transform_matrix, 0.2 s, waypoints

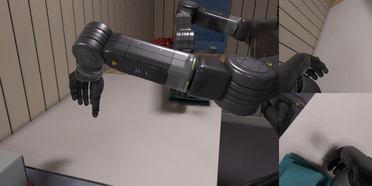R 344 -91 85, -15 -70 -70, 14 68 -72, 48, tips 15 15 124, 21 78 125, 4 78 125, -13 75 122, -28 80 110. L 631 325 183, 8 -3 -100, -43 90 -6, 52, tips 15 -14 124, 21 -80 125, 4 -80 125, -13 -80 122, -28 -83 109. Base. Camera 437 944 479, 10 -92 -38, -99 -10 -1
right matrix: -0.978 0.145 -0.147 0.344 0.207 0.680 -0.703 -0.091 -0.002 -0.718 -0.696 0.085; gripper: 0.048; thumb: 0.015 0.015 0.124; index: 0.021 0.078 0.125; middle: 0.004 0.078 0.125; ring: -0.013 0.075 0.122; little: -0.028 0.080 0.110
left matrix: -0.899 -0.431 0.081 0.631 -0.435 0.900 -0.033 0.325 -0.059 -0.065 -0.996 0.183; gripper: 0.052; thumb: 0.015 -0.014 0.124; index: 0.021 -0.080 0.125; middle: 0.004 -0.080 0.125; ring: -0.013 -0.080 0.122; little: -0.028 -0.083 0.109
base: 0.000 0.000 0.000

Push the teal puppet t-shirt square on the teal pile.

right gripper: 0.047; thumb: 0.015 0.016 0.124; index: 0.021 0.079 0.125; middle: 0.004 0.077 0.125; ring: -0.012 0.078 0.121; little: -0.028 0.080 0.109
left matrix: -0.899 -0.431 0.082 0.631 -0.435 0.900 -0.033 0.325 -0.059 -0.065 -0.996 0.183; thumb: 0.015 -0.013 0.124; ring: -0.013 -0.081 0.122
